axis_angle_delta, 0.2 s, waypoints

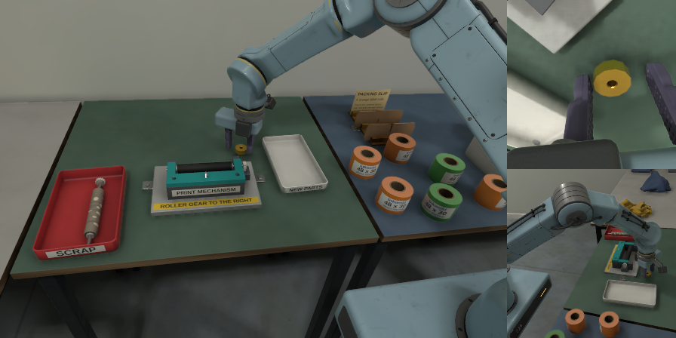R 583 298 25, 0 -1 -100, 51 86 -1, 43. Camera -63 432 510, 75 -18 -64, -18 -98 7

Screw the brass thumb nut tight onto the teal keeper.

position: 0.2 0.2 -0.8; gripper: 2.1
